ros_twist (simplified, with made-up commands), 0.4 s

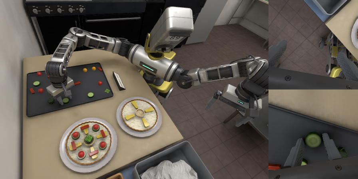R 523 -248 22, 0 0 -100, 100 -5 0, 40. L 292 413 235, 0 0 -100, 0 -100 0, 110. Base. Camera 772 235 675, -61 -27 -74, -54 83 14

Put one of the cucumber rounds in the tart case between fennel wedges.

right_twist: {linear: {x: 0.000, y: 0.000, z: -0.007}, angular: {x: 0.00, y: 0.00, z: 0.00}}
right_gripper: {position: 0.036}
left_twist: {linear: {x: 0.000, y: 0.000, z: 0.000}, angular: {x: 0.00, y: 0.00, z: 0.00}}
left_gripper: {position: 0.110}
cmd_vel: {linear: {x: 0.000, y: 0.000}, angular: {z: 0.000}}
